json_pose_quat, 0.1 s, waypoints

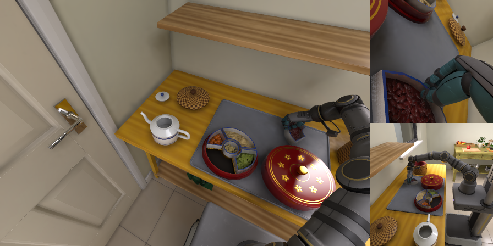R 601 -12 860, 14 1 -99, -3 100 0, 0, tips 13 33 104, 18 43 105, 4 43 105. Base. Camera 8 192 1439, 56 28 -78, 45 -89 0
{"arm": {"position": [0.601, -0.012, 0.860], "rotation": [0.071, -0.015, 0.997, 0.003], "gripper": 0.000, "thumb": [0.013, 0.033, 0.104], "index": [0.018, 0.043, 0.105], "middle": [0.004, 0.043, 0.105]}, "base": [0.000, 0.000, 0.000]}

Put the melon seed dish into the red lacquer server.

{"arm": {"position": [0.585, 0.017, 0.876], "rotation": [0.069, -0.063, 0.996, -0.002], "thumb": [0.018, 0.064, 0.085], "index": [0.016, 0.022, 0.093], "middle": [0.004, 0.033, 0.099]}}
